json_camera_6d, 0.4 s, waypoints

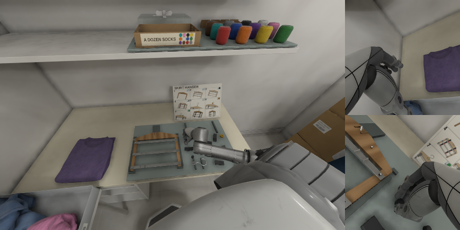R 104 182 849, 0 70 72, -35 -67 65, 10, tips 16 37 134, 26 62 135, 6 64 135, -11 46 60. L -606 186 325, 0 70 72, 48 63 -61, 104, tips 9 10 133, 25 -112 135, 6 -113 135, -11 -113 131. Base. Head -29 46. Camera 1535, 0 -70 -72
{"right": {"position": [0.104, 0.182, 0.849], "rotation": [-0.938, 0.251, -0.241, -0.348, -0.673, 0.653], "gripper": 0.010, "thumb": [0.016, 0.037, 0.134], "index": [0.026, 0.062, 0.135], "middle": [0.006, 0.064, 0.135], "ring": [-0.011, 0.046, 0.060]}, "left": {"position": [-0.606, 0.186, 0.325], "rotation": [0.878, -0.343, 0.334, 0.479, 0.629, -0.613], "gripper": 0.104, "thumb": [0.009, 0.010, 0.133], "index": [0.025, -0.112, 0.135], "middle": [0.006, -0.113, 0.135], "ring": [-0.011, -0.113, 0.131]}, "base": [0.000, 0.000, 0.000], "head": [-0.499, 0.798]}

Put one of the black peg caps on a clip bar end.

{"right": {"position": [0.066, 0.158, 0.830], "rotation": [-0.937, 0.251, -0.242, -0.349, -0.673, 0.653], "gripper": 0.000, "thumb": [0.017, 0.046, 0.131], "index": [0.025, 0.057, 0.134], "middle": [0.006, 0.060, 0.133], "ring": [-0.011, 0.045, 0.061]}, "left": {"position": [-0.606, 0.186, 0.325], "rotation": [0.878, -0.343, 0.334, 0.479, 0.628, -0.613], "gripper": 0.104, "thumb": [0.009, 0.010, 0.133], "index": [0.025, -0.112, 0.135], "middle": [0.006, -0.113, 0.135], "ring": [-0.011, -0.113, 0.131]}, "base": [0.000, 0.000, 0.000], "head": [-0.499, 0.798]}
